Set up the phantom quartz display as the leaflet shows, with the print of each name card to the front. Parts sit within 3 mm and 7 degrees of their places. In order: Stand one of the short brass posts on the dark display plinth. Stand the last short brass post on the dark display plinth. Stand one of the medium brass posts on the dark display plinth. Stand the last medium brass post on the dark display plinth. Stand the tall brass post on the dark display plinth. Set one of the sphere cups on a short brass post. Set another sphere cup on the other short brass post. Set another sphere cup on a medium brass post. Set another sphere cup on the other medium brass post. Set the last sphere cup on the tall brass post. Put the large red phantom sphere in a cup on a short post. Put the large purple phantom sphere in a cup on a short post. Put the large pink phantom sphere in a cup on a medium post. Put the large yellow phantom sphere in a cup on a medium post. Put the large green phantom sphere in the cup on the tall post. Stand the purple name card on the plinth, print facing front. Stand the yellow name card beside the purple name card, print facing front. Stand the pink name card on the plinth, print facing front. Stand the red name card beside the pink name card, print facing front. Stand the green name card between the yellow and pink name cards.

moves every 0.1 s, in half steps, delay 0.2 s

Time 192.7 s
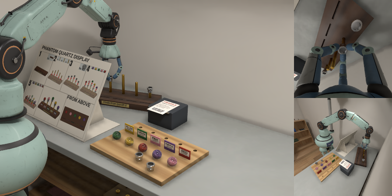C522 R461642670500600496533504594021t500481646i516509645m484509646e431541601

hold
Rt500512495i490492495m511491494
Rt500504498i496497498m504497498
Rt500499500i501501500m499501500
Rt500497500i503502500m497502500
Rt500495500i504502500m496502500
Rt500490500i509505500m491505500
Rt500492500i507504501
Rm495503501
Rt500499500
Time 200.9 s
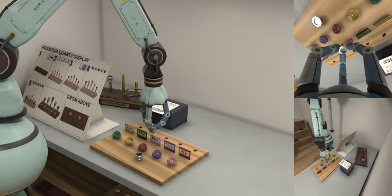C522 R508643552500600499533501595020t500482645i518510646m486507645e458511543

R499482608t500513494m518495491
R498484607i479487488
R494484606t500512494
R489482608i480488488m517495492
R485482606m516495492
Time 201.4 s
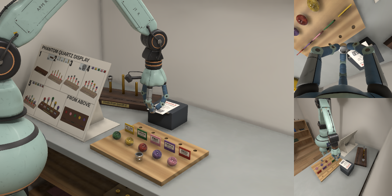C522 R508638582500600499533501595020t500482646i518509647m486508645e455513556

R483484605
R480484603
R476482606t501511495m516496493
R474482605
R472482604
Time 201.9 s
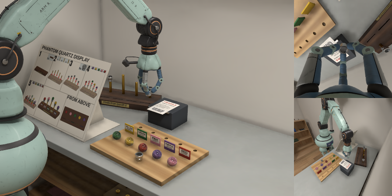C522 R503634611500600499532501595020t500482645i518509647m486509645e451517568

R471484603
R471484603i480490489m515495493
R472486604t501510496m514496493
R474490601t501509496
R476500593t501509496
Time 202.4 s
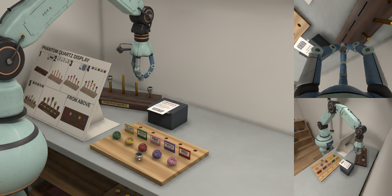C522 R496629640500600499533501595020t500482645i518509647m486509646e447525581

R481516573t501509496m513496494
R487532547t501508496i481491490
R495540520t501508496m512497494
R499534506t501508496
Rt501508497
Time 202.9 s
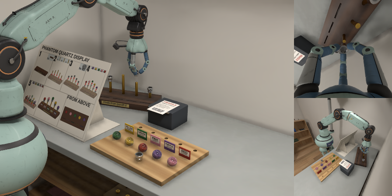C522 R491633659500600499532501595021t500482646i518510647m486509646e445540592

R500504500t501509496i480490489m514496493
hold
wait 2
Rt501508496m513496494
Rt501508496
Rt501508496
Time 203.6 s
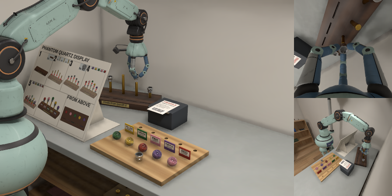C522 R491636660500600500532500595021t500482646i518510647m486509646e446543593

Rt501509496i480489488m514496494
Rt501509496i478489487m515496493
R501500498502500501500t501509496
R502506496505500504500t501509496
R504512497506500507500t501509496
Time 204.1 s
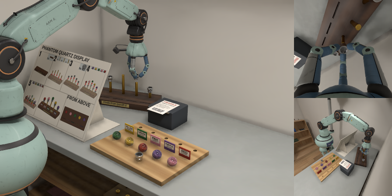C522 R491636660500600500532500595021t500482645i517510646m485509646e446543593

R503516499504500506500t501509496
R500514500t501509496
R498512499t501509496i479488487
R498512499t501509496
R500512500t501509496
